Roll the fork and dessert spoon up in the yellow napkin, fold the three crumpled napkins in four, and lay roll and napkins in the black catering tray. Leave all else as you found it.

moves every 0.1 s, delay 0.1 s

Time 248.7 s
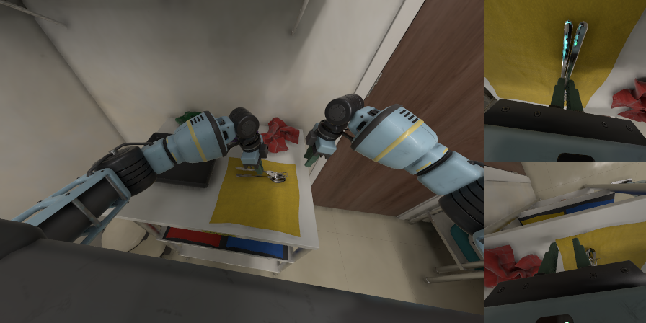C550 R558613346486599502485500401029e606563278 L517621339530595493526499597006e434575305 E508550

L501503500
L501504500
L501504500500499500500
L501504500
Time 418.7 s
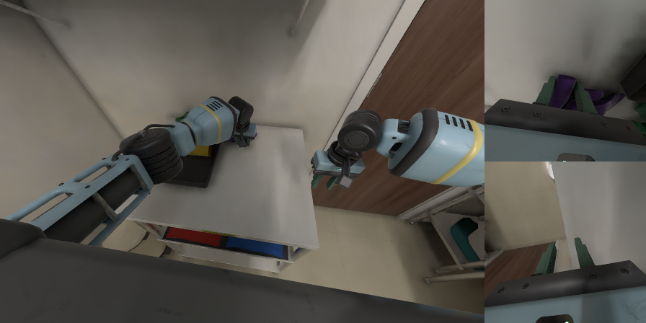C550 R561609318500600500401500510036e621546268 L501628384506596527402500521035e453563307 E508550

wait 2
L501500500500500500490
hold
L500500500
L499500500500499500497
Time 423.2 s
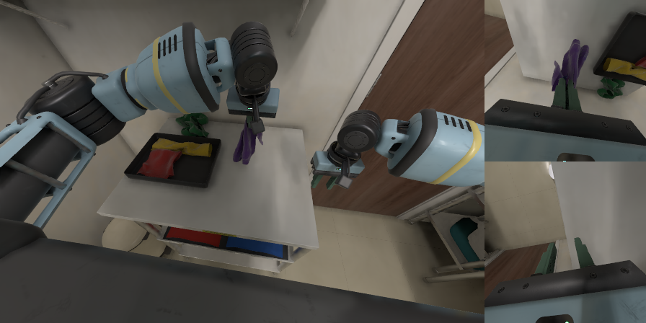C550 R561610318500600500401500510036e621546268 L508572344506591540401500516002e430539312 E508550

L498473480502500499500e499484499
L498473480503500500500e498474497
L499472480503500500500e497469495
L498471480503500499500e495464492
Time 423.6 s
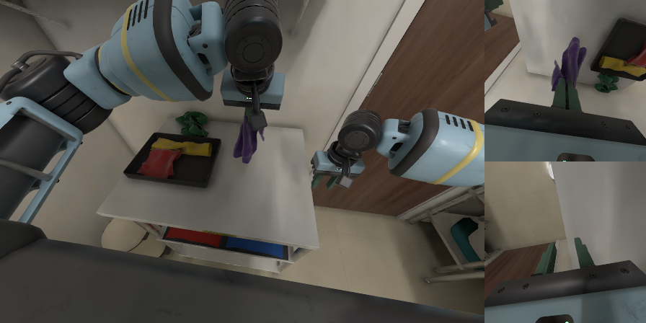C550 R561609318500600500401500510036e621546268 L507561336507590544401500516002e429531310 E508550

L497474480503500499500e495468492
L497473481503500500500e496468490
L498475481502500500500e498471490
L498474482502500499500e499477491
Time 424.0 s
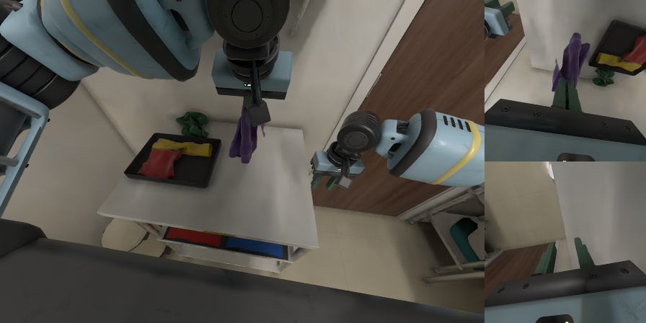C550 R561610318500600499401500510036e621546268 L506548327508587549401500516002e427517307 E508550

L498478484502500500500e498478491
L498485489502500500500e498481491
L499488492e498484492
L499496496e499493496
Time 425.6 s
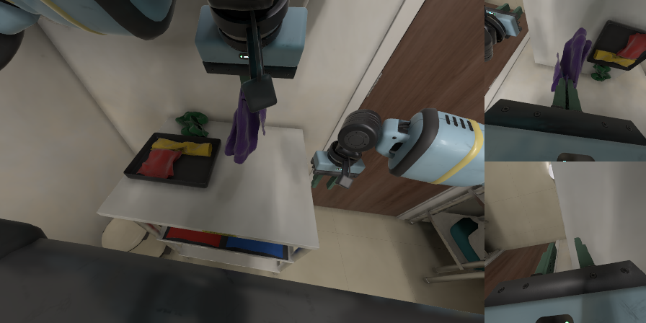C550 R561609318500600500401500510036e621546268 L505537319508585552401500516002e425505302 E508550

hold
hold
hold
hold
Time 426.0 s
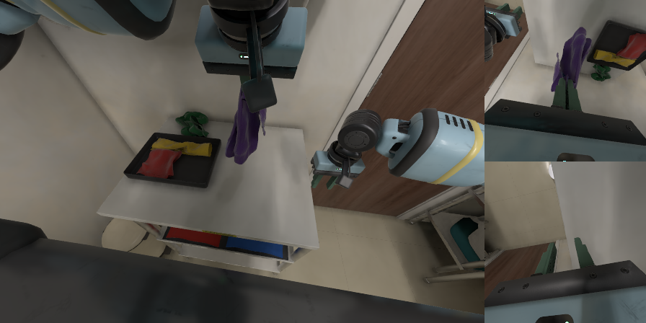C550 R561609318500600500401500510036e621546268 L505537319508585552401500516002e425505302 E508550

hold
hold
hold
hold
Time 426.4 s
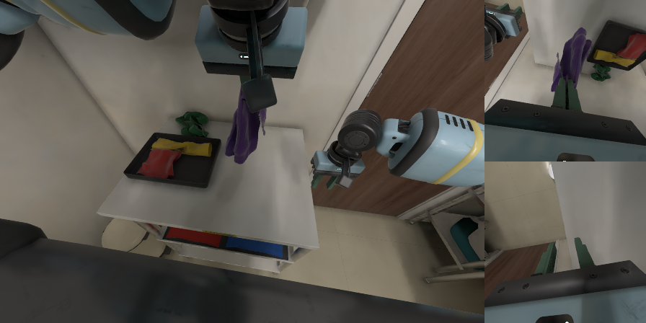C550 R561609318500600500401500510036e621546268 L505537319508585552401500516002e425505302 E508550

hold
hold
hold
hold
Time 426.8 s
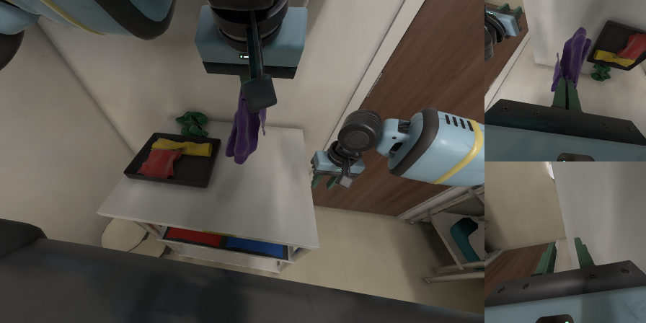C550 R561609318500600500401500510036e621546268 L505537319508585552401500516002e425505302 E508550

hold
hold
hold
hold
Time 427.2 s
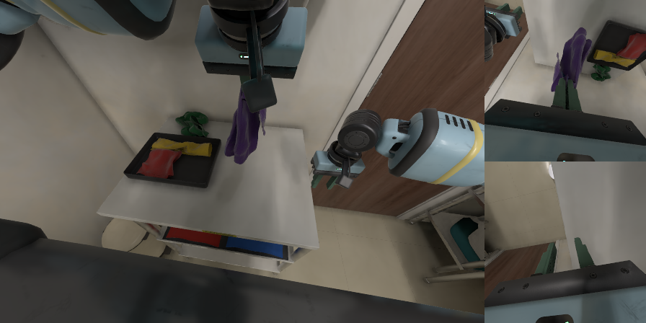C550 R561609318500600500401500510036e621546268 L505537319508585552401500516002e425505302 E508550

hold
R500499500501498501500 L499500500500501500500
R499498500502496502500 L498500501500503500500
R498497500503494504500 L497500502500506500500
R498497501503492506503 L496500502500508500500
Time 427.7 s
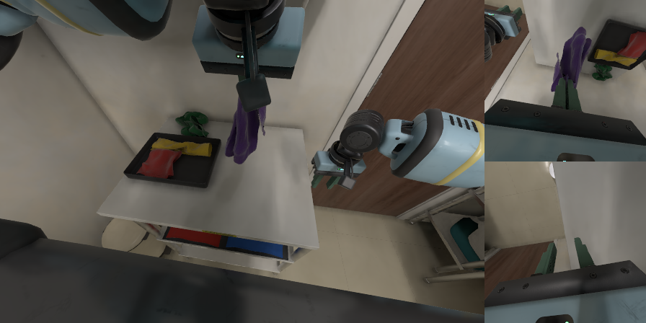C550 R561609318498600502400498506036e622546267 L504537319510585552402500519002e424505302 E508550

R499496501504491507500 L496500502500510500500
R498495500505489508500 L496500502500512500500
R497495500505489508500 L495501502500512500500
R497495500505489508500 L494501502500511500500
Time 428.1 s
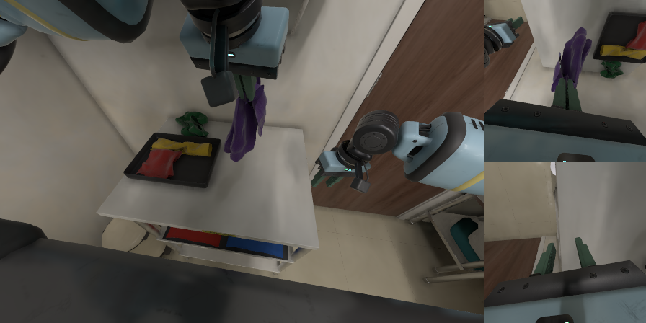C550 R560607318486599507401487490039e626547263 L502537320518585549406500535002e419508302 E508550

R497495500505489508500 L494500503500512500500
R497495500505489508500 L495500502500512499500
R497495500505488508500 L495501502500512500500
R498495500505488508500 L495501502501512500500
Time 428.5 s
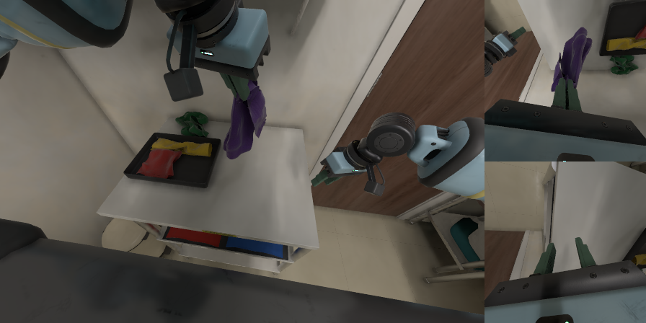C550 R559605318473596510407476473039e629549258 L500537321527585545414500551002e412512302 E508550

R498496500505489508500 L495501503500511500500
R497496500505489508500 L496501502500511500500
R497496499505489508500 L496500502500512500500
R498496499505489508500 L495500502500512500500e488506497
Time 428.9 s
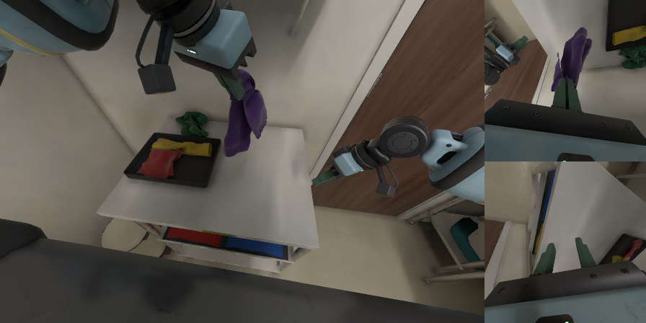C550 R558603318459591511417468454039e632551254 L498538322535585540424500565002e407517302 E508550

R497496499505489508500e504502493 L495500502500512500500
R497496499505489508500e503501494 L495501502500512500500
R497496500506489508500 L495501502500511500500
R497497500507490508500 L496501503500511500500
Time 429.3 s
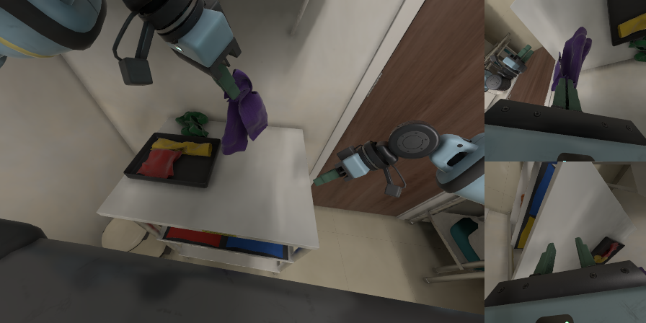C550 R557601317447584510430463439039e634552251 L496538323541585533437500578002e402520301 E508550

R497497500509492508500 L496500502500512500500
R497497500510493508500 L496500502500512500500
R496496500511493508500 L495500502500512499500
R496496501511493508503 L495501502500512500500
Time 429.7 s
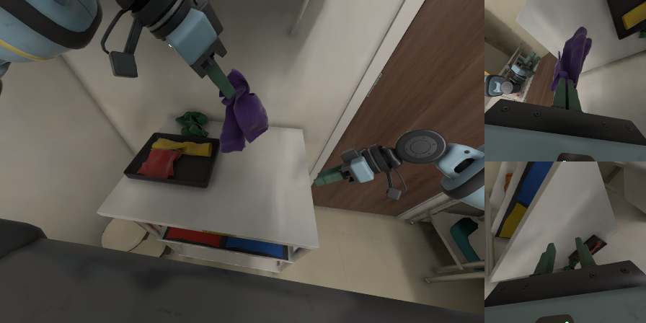C550 R555599317435575514443465426039e635555247 L494538324547585525452500588002e399523301 E508550

R496496501510494508500 L495501502500512500500
R495497501510494508500 L496501502500512500500
R495497500511493507500 L496501502500512500500
R495497500511493507500 L496501502500512500500
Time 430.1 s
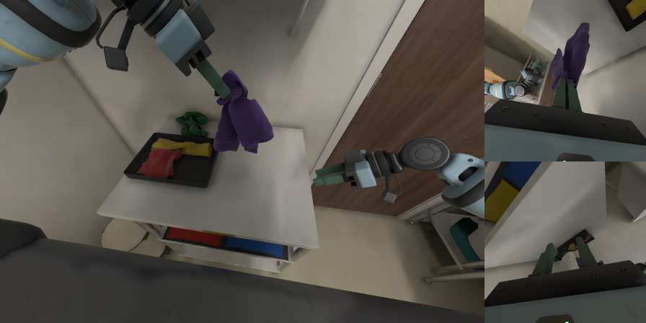C550 R553598318425564518455471415042e636558243 L492539324551585516469500595002e397527300 E508550

R494496500510493508500 L495501502500512500500
R494497501510494508500 L495501502500512500500
R494497501511494508500 L496501502500512500500
R494497500511493508500 L496501502500512500500
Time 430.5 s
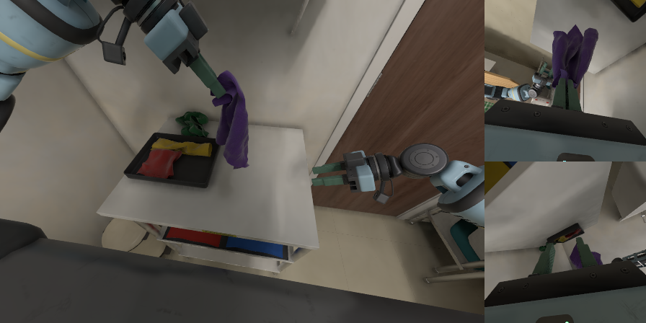C550 R551596318417552519467481408042e637562241 L490539325553585507487500599002e397530301 E508550

R493497500511493508500 L496500502500512500500e502500501
R493497500510493508500 L496501502500512500500
R494497499509494507500 L496501502500511500500
R495499499508495506503 L497501502500509500500
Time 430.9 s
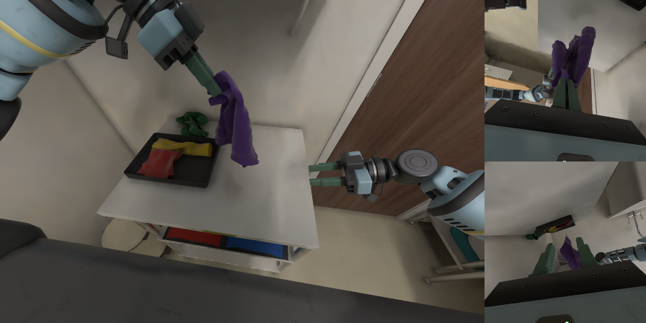C550 R548595318409538517479493403042e635568240 L488539326553584497505500600002e398531301 E508550

R496499500506496504500 L498500501501507500500
R497499500504497503500 L498500500500505500500
hold
L500500500500501500500
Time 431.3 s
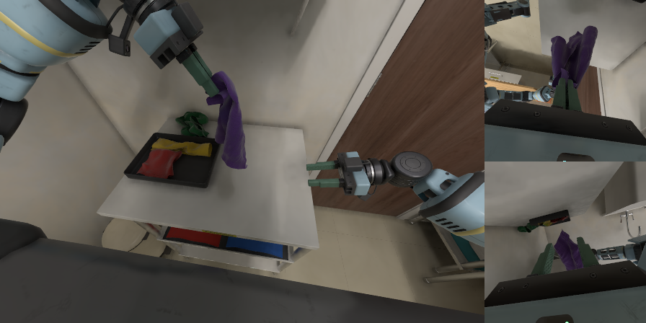C550 R546595318406531515484500401045e634572240 L487539327553584492514500599002e399532302 E508550

hold
hold
hold
hold
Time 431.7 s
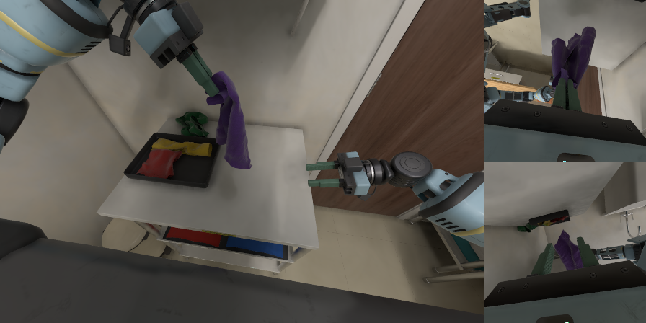C550 R546595318406531515484500401045e633572240 L487539327553584492515500599002e399533302 E508550

hold
hold
hold
hold
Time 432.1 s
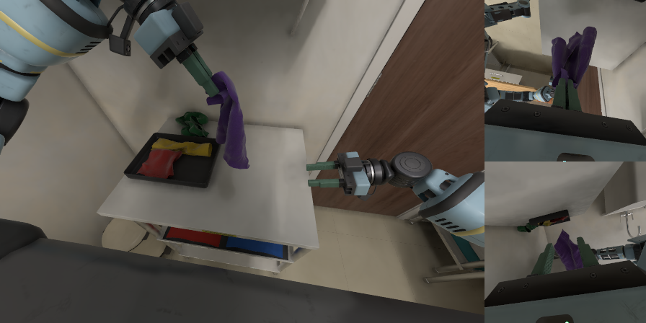C550 R546595318406531515484500401045e634572240 L487539327553584492515500599002e399533302 E508550

hold
hold
hold
hold
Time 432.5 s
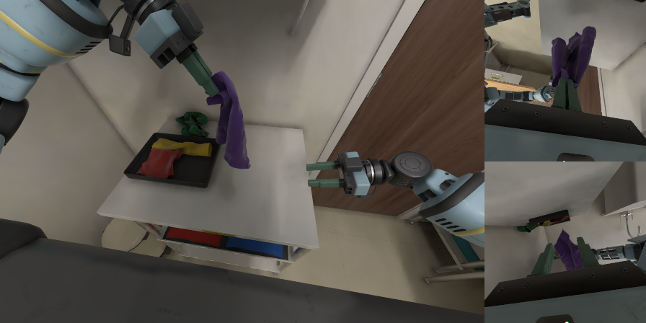C550 R546594318406531515484500401045e634572240 L487539327553584492515500599002e399533302 E508550

hold
R498500500501501501500 L501500500500499500500
R496499500501502501500 L502499499500497500500
R494499499501503501500 L504498498500495500500
R493498499501505502500e503498496 L506497497500493500500
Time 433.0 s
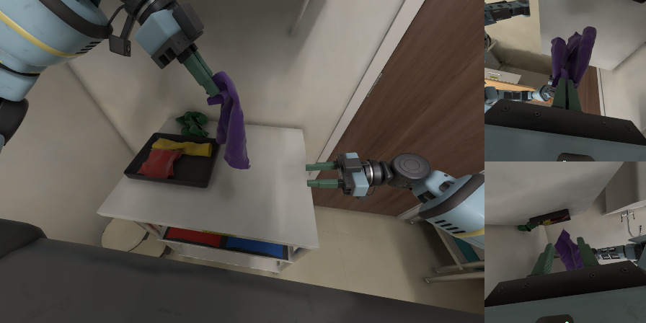C550 R545594318406530516483500401045e634572240 L487539327553584493513500599002e399532302 E508550

R491498499501506503500 L507497497500491500500
R490498499501507503500 L507497497500491500500
R489498499501507503500 L507497497500490500500
R489498499502507503500 L508497496500490500500
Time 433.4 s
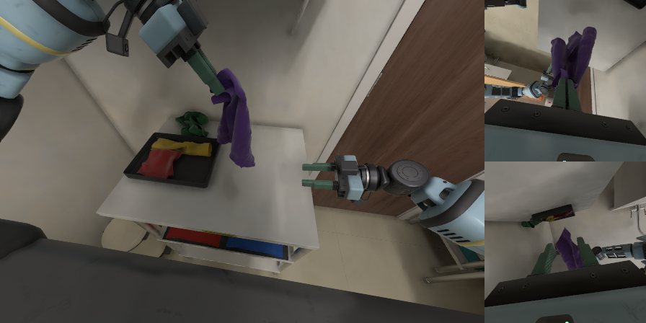C550 R542593317407526525474501403045e634572238 L490538325553585500500500600002e399530302 E508550

R490498499502507502500 L508497496500490500500
R490498499501507503500 L507497496500490500500
R490498499501507503500 L507497497500490500500
R490498499502507503500 L507497497500490500500e503489499
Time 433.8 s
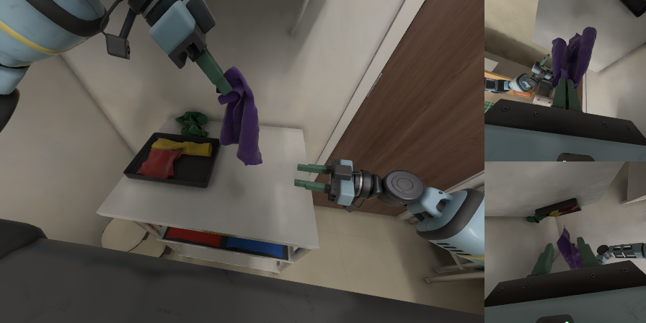C550 R537592317409522535464502407045e635573236 L494537324553585508485500599002e400528302 E508550

R490498499502507503500 L507497496500490500500
R490498499501507503500 L507496496500490500500
R490498499501507503500 L507497496500490500500
R490498499502507503500 L507497497500490500500
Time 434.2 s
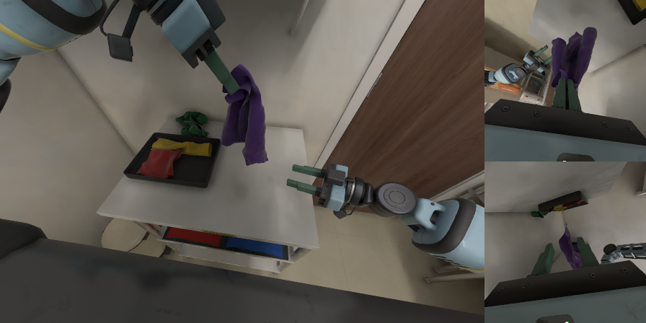C550 R532592316413517545454502411045e635573236 L497535322551585516470500595002e402524302 E508550

R490498499502507503500 L507497497500490500500
R490497499501507503500 L507497496500490500500
R490497499501507503500 L507497496500490500500
R491498499502507503500 L506497496500490500500
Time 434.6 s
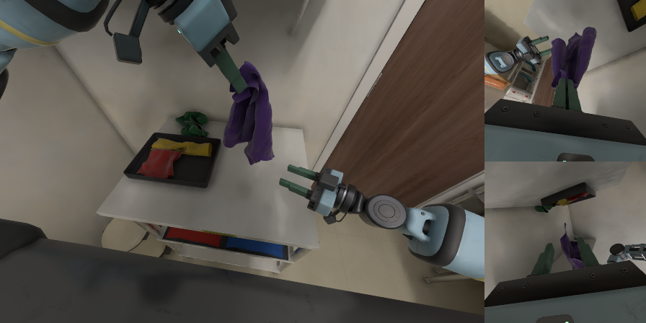C550 R528591316417512555445501417045e635570240 L500534320548585523456500590002e404520302 E508550

R492498499501507502500 L506497497500491500500
R493499499501506502500 L506497497500492500500
R495499500501504501500 L504498498500494500500
R496500500500503501500 L503499498500496500500
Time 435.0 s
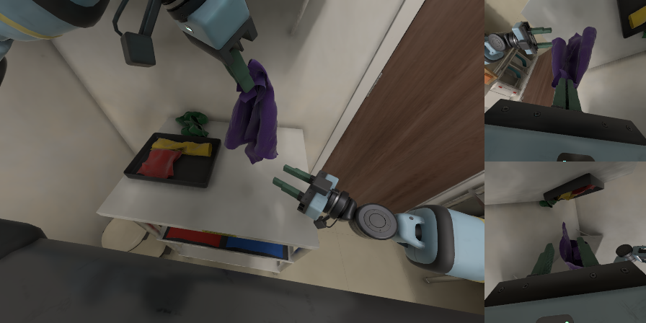C550 R524590315423508563437501423045e633567245 L502533319544585530444500583002e408516302 E508550

hold
L500500500
hold
hold
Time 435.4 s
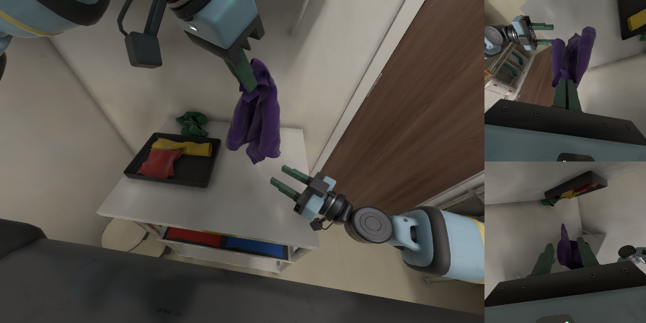C550 R523590315424507565435500424045e633567246 L503532319543585531441500581002e409515302 E508550

hold
hold
hold
R497501502
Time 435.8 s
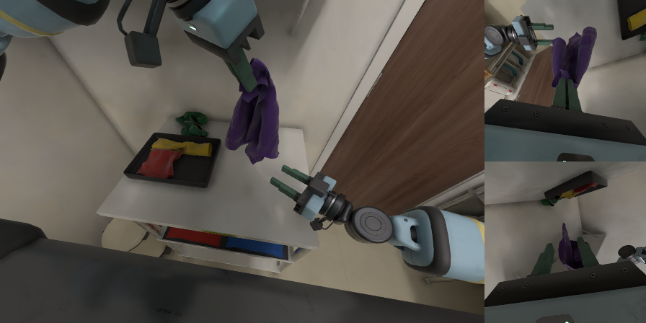C550 R523590315424507565435500424045e633567246 L503532319543585531441500581002e409515302 E508550

R494501505500500500497
R490501509
R487501512
R484501515
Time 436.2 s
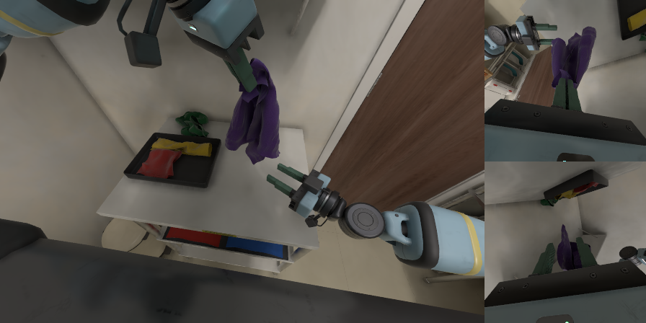C550 R520590318424507565435500424042e631568250 L503532319543585531441500581002e409515302 E508550

R482502516
R481502517
R481502516
R483501515
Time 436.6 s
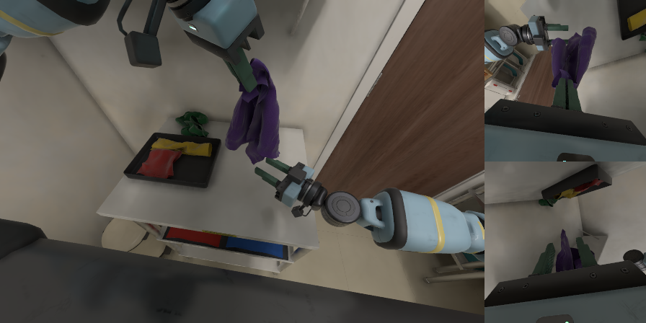C550 R512591325424507565435500424042e624569259 L503532319543585531441500581002e409515302 E508550

R486501513
R490501510
R493501507
hold
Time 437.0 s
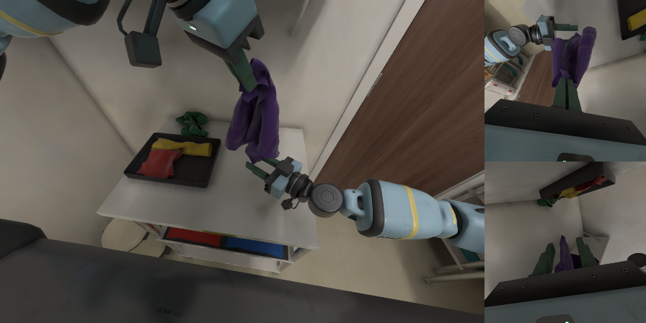C550 R506591330424507565435500424042e618569265 L503532319543585531441500581002e409515302 E508550

R499500500
hold
hold
R500500500500500500488
hold
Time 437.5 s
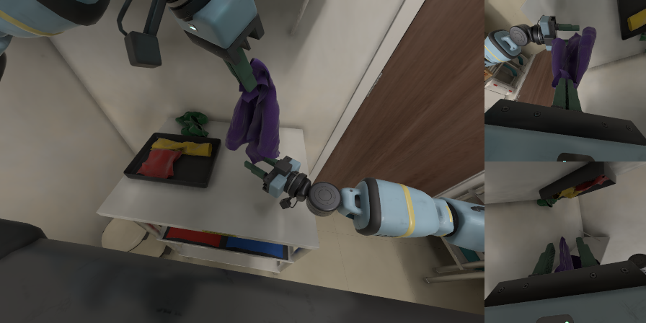C550 R505591331424507565435500424042e617569266 L503532319543585531441500581002e409515302 E508550

hold
hold
R500500500500500500490
hold
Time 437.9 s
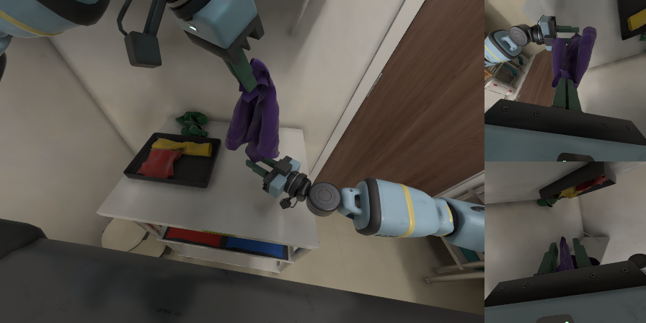C550 R505591331424507565435500424023e617569266 L503532319543585531441500581002e409515302 E508550

R500500500500500500490
hold
R500500500500500500490
hold
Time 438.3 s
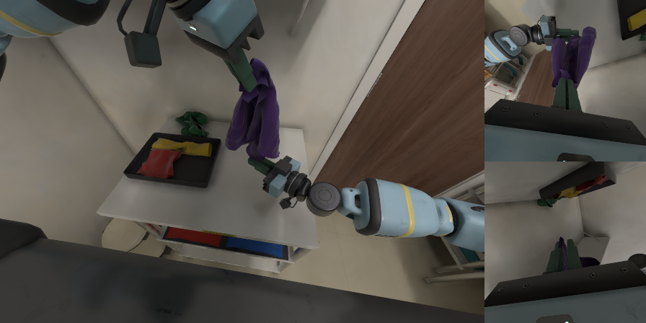C550 R505591331424507565435500424003e617569266 L503532319543585531441500581002e409515302 E508550

hold
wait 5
R503497499499499498500 L496501501
R507495497498498496500 L491502501501501499500
R511492495496497494500 L485503501502503497500
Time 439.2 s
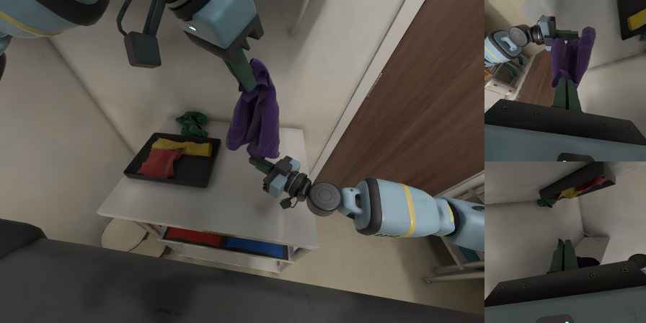C550 R506591330424508565435500424002e618568266 L503533319543585531441500581002e408516302 E508550

R515489494494497492500e511452502 L480505502503504496500
R517485493493496491500e510439501 L477505503503504495500
R518484492492496490500 L476507504503504495500
R517484491491495489500 L477508503503504495500
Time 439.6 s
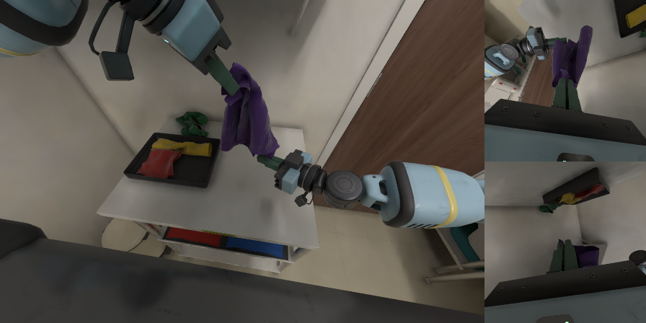C550 R512586328423521560439502421002e623549267 L495535320549581532445500584002e398522299 E508550

R515482491492495489500 L478508503503505495500e470516484
R512480492492495489500 L480508502503505494500
R509480492492495489500 L482508502503505494500
R505479493493495488500 L485508502503505495500
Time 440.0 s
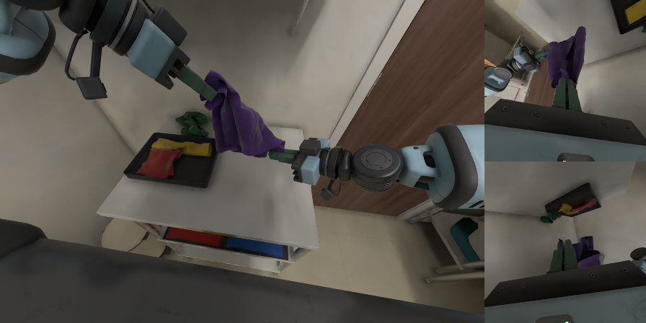C550 R519578324424541551445501416002e622521263 L485538321558575532451500587002e384529292 E508550

R503479494494495487500 L488510501503504495500
R501478494495495487500 L490510501502504495500
R500478494496495487500 L490510501502504495500
R500477494497495486500e474462485 L490511501502504495500
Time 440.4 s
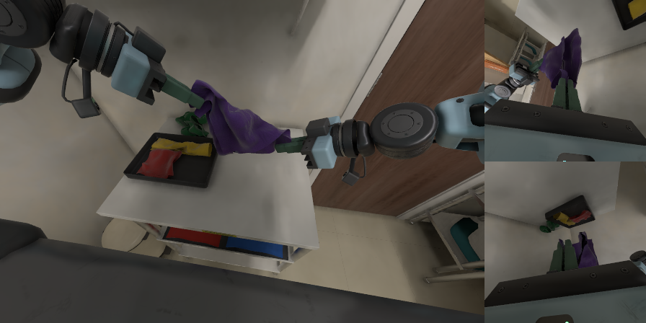C550 R521569321430559541451503413002e611496258 L479542321566569531458500591002e376536285 E508550

R499477493498495486500e483474486 L491512500502504495500
R499477493498495486500e494488490 L492512500502504495500
R500477494497496486500e500496494 L493512500501504495500
R501474495497496487500e499497497 L493511500501504495500
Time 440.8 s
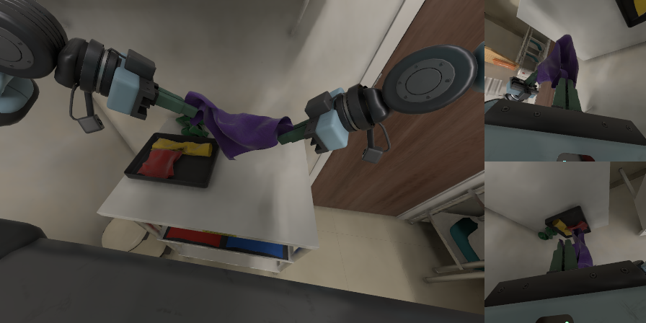C550 R521560318442574534459509409002e604485252 L476547322573563528463501593002e370541278 E508550

R500474495497496487500e496496499 L494513500502504496500
R498474494497495486500e493496502 L494514500502504496500
R497474493497495486500e491498505 L495514500502504495500
R497474494497495486500e489498507 L496514500502504495500
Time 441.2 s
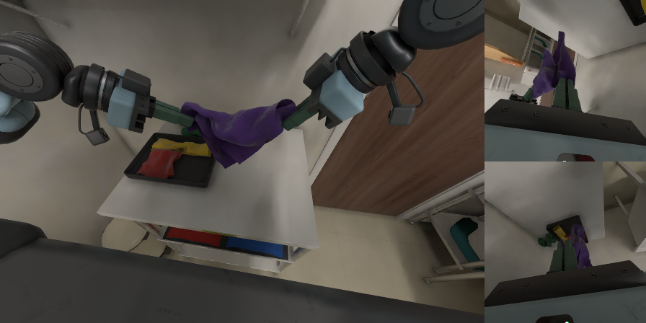C550 R521550316455585529465513407002e602483251 L473552321578558526468501595002e365545272 E508550

R497474494498495486500e487499510 L497515499502504495500
R496474495498496487500e486498510 L497513500501503496500
R496477496498497489500e485498509 L499512500501503496500
R497483497498497492500e488499507 L499509500501502497500
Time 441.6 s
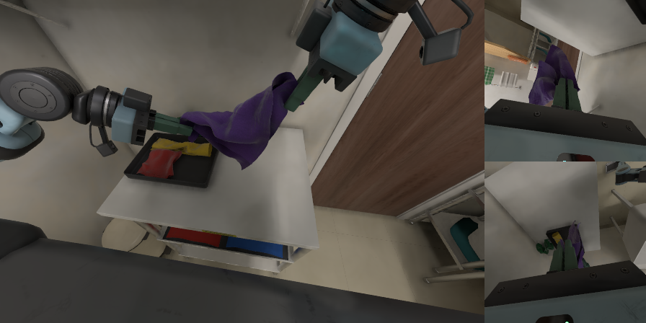C550 R520536313474594522476516404002e597482255 L471559321584550522474500597002e363547267 E508550

R498488497499498494500e491499505 L500507499501502498500
R498493498
hold
hold
